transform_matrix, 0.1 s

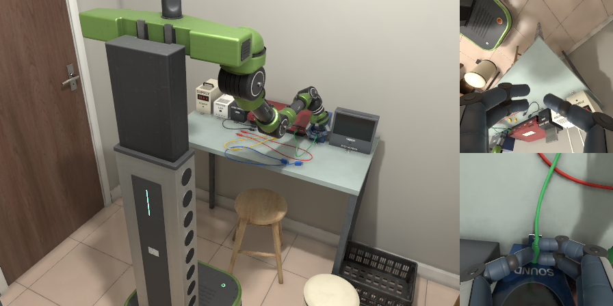R 710 -352 33, 8 3 -100, -21 98 1, 2, tips 0 -10 126, 12 10 130, -12 7 130. L 438 341 202, 20 -24 -95, 78 62 0, 18, tips 0 18 129, 12 -17 130, -12 -17 130. Base. Camera -1012 -713 1003, 76 37 -53, 45 -89 2
right matrix: -0.975 -0.208 0.079 0.710 -0.206 0.978 0.030 -0.352 -0.083 0.013 -0.996 0.033; gripper: 0.002; thumb: 0.000 -0.010 0.126; index: 0.012 0.010 0.130; middle: -0.012 0.007 0.130
left matrix: -0.592 0.781 0.196 0.438 0.743 0.624 -0.243 0.341 -0.312 0.002 -0.950 0.202; gripper: 0.018; thumb: 0.000 0.018 0.129; index: 0.012 -0.017 0.130; middle: -0.012 -0.017 0.130
base: 0.000 0.000 0.000

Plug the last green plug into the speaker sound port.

right matrix: -0.974 -0.216 0.070 0.718 -0.214 0.976 0.032 -0.352 -0.075 0.017 -0.997 0.035; gripper: 0.000; thumb: 0.000 0.004 0.117; index: 0.012 -0.005 0.121; middle: -0.012 -0.008 0.120
left matrix: -0.593 0.781 0.193 0.440 0.743 0.624 -0.241 0.341 -0.309 0.001 -0.951 0.201; index: 0.012 -0.017 0.131; middle: -0.012 -0.017 0.131
